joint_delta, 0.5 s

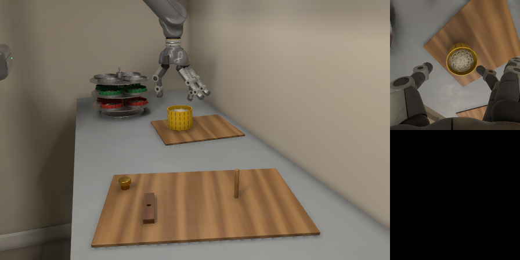R joints 3 52 13 82 -28 55 46, 699 65 139, 1 1 -100, 69 -73 0, 104, tips 0 -65 176, 30 120 161, 0 62 178, -30 120 161. Torso joints 917. Base. Camera 277 -1125 434, 37 87 -33, 92 -39 -1

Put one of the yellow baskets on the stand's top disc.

R508530492467497506486501t500500500i500505496m500501500r500505496 B500500500
